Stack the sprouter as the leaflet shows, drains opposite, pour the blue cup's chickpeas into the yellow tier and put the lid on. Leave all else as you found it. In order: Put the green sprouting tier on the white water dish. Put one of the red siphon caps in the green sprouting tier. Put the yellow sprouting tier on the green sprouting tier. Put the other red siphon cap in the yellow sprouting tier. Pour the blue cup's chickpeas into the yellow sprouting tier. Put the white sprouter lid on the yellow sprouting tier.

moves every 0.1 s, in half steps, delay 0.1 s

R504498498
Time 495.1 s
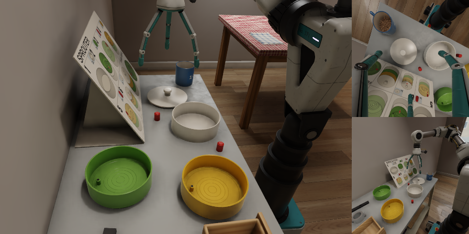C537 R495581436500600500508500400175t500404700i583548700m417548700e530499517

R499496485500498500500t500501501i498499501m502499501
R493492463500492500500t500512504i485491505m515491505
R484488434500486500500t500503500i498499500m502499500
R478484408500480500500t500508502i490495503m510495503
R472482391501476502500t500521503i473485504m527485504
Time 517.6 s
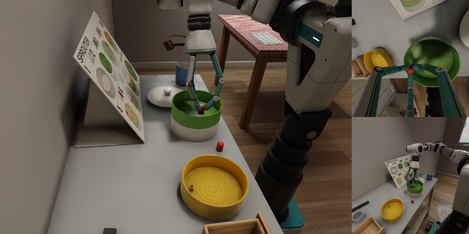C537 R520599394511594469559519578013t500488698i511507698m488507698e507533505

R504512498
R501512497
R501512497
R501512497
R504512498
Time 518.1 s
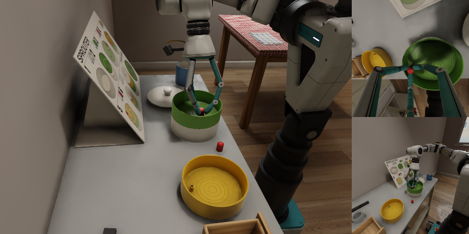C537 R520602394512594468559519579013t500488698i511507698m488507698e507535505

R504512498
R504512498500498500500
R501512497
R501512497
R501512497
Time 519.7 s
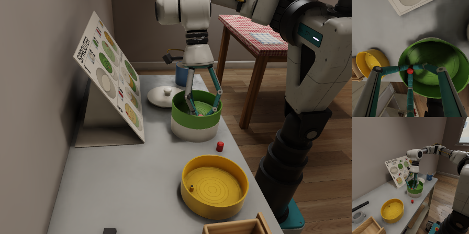C537 R520608394512594468558519579017t500486698i513508698m486508699e507538505

Rt500496500m498501500
hold
Rt500497500
hold
R501490497
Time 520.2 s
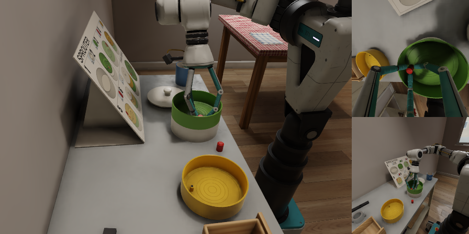C537 R521608394512594468558519579023t500483698i516510698m483509699e507538505

R501476497
R501460497
R504448498
R504448498
R504458498t500499501i501500500e507474505
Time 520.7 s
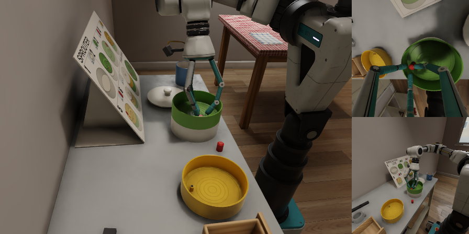C537 R520601394512594468558519579025t500481698i516510698m483509699e507536505

R501472497i502500501m499501500e504486505
Rt500499501e503494507
Ri501501501
Rt500499500i501501500m499500500
Rt500499500
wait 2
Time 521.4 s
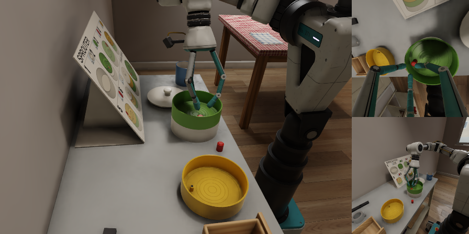C537 R520596394512594468558519579028t500479699i518511699m482510699e508532505

R504474498t500496500i503502500m496502500
R504448498t500490500i508505500m492505500
R502414499t500486500i512507500m488508500
R502392499t500484500i514508500m486509500
R503378496t500484500i515508500m485509500
R503378492501496502500t500483500i515509500m485508500e513442485
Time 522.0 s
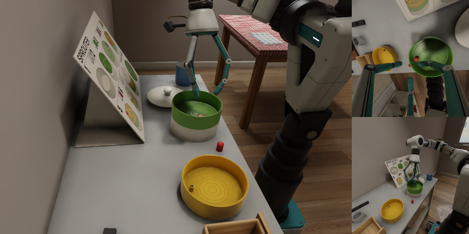C537 R520586394512594468558519579054t500466699i528517699m472517699e509526505

R505402473502478508500t500483500i515509500m485508500e504446467
R507434454503458516500t500484500i515509500m485509500e491460440
R509468440503444521500t500484500i515508500m485509500
R509488436504440522500t500484500i515508500m485509500
R511498435504438522500t500483500i515508500m485508500
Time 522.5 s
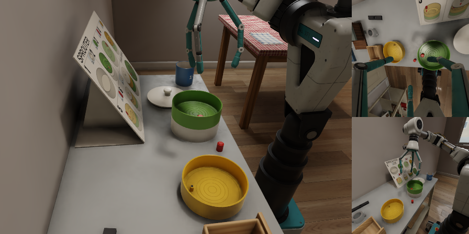C537 R521565388511595472539522590115t500436700i555532700m445532699e508516494

R511502435505438520500t500483500i515509500m485508500
R511502435505438520500t500484500i515509500m485508500
R511502435504438518500t500490500
R512502437506438517500
R512502437506436517500t500499500
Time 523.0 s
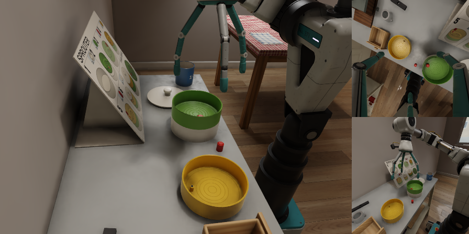C537 R522565376508598480494521598168t500410700i578545700m422545700e505514474

R509502436505436515500
R511502435507436514500
R511502435508436512500e510498415
R511502435508436512500e514494420
R511502435508436512500
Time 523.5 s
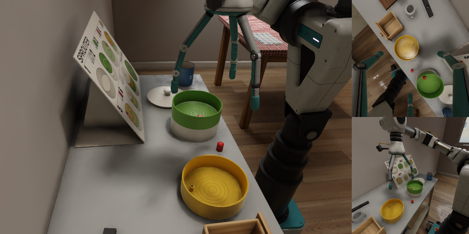C537 R524566361505599489441512580172t500408700i580546700m420546700e506514454

R510502438507436510500
R509504436509436509500
R510510438508438507500
R509544449507450505500
R507582463504464505500
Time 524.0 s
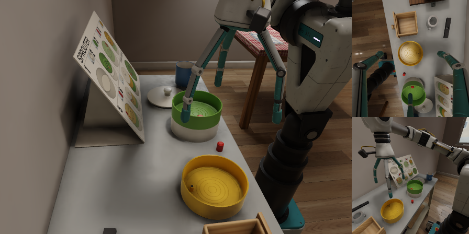C537 R525567347502600497409503542172t500408700i580546700m420546700e511513435

R504612480504480503500
R503624492
R504622498
R504614500
R503590501
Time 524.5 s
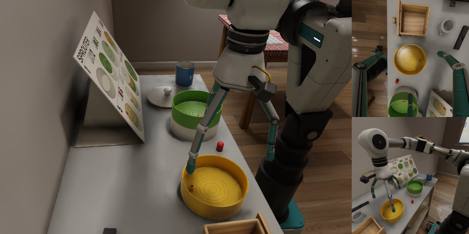C537 R526590342500600501404500527172t500408700i580546700m420546700e509525429

R503566501
R503536501
R502516499
hold
hold
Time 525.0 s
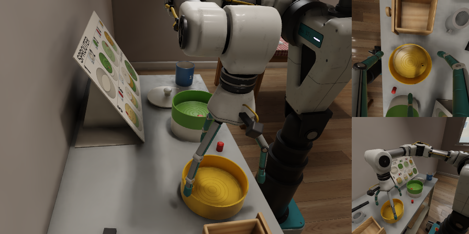C537 R526605343500600500404500527172t500408700i580546700m420546700e507532429

hold
hold
R503498501
hold
hold
R503498501
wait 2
R503514501t500501500i499499500m501500500
R504530500t500506502i492496503m508496503
R504546500t500502500i499499500m502499500
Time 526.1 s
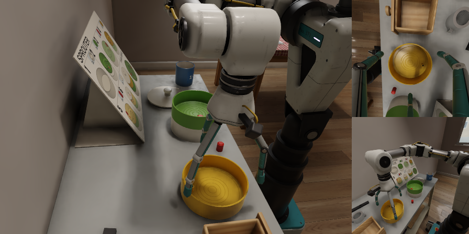C537 R526605343500600500404500527172t500408700i580546700m420546700e507533430

R504550498t500503501i496498501m504498501
R502546499t500509502i488493503m511493503
R502536499t500499500i501501500m499500500
R502522499t500504500i495497501m506496501
Rt500494498i507504497m493505497
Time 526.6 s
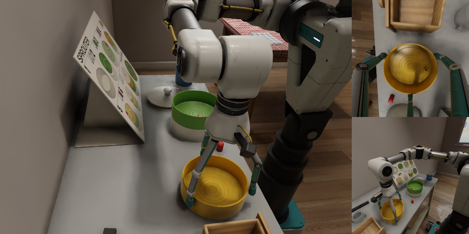C537 R526616343500600500404500527155t500414701i572542702m428541702e506538429

hold
hold
hold
Rt500502500i499499500m501499500
Rt500507500i494496500m506496500
Rt500511500i491494500m509494500
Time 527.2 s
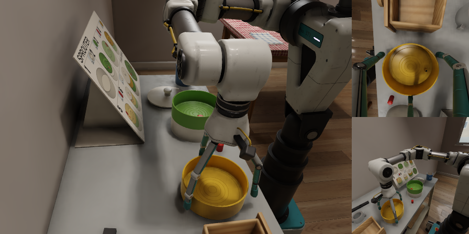C537 R526617343500600500404500527162t500412700i576544700m424544700e506539429

Rt500510499i491495499m509495499
Rt500501500i498499500m502499500
Rt500505501i491495502m509495502
Rt500513503i481489504m519489504
Rt500518502i475486503m525486503
R503494501
R503476501
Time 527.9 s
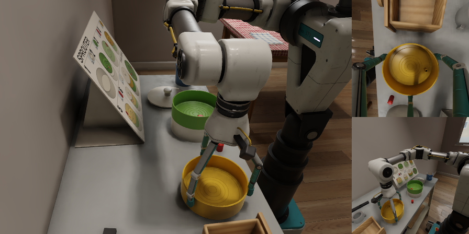C537 R526617343500600500404500527143t500422700i568539700m432539700e506539429

R501452506500504500500
R502422521499514498500
R502404541499528498500
R501402566501542497500
R501412584503554496500
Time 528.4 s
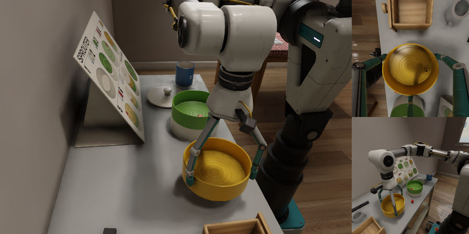C537 R526603348501600500407501538143t500423700i568539700m432540700e505533433

R500428596503562496500e487454588
R499442598503564496500e490458594
R500452600505566496500
R501456599505566496500
R501458598505566497500
